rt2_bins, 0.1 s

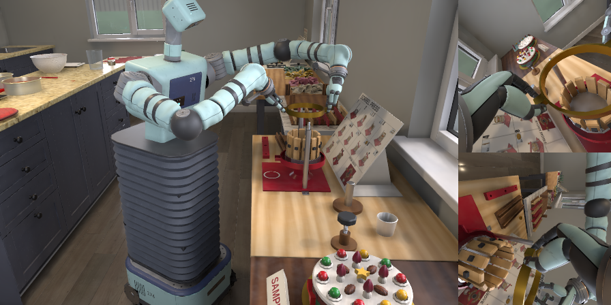R 486 97 272, 58 34 -74, -50 87 0, 3, tips 13 29 104, 13 52 105, 5 38 53. L 624 178 273, -15 -9 -99, -50 87 0, 4, tips 14 -28 104, 14 -51 105, 5 -38 52. Base. Camera 1031 -1042 629, -52 76 -39, 83 56 -2

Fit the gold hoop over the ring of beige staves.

0 128 127 115 128 128 128 255 128 128 128 128 128 128 128 128 128 128 127 115 128 128 128 255 128 128 128 128 128 128 128 128 128 128 128 128
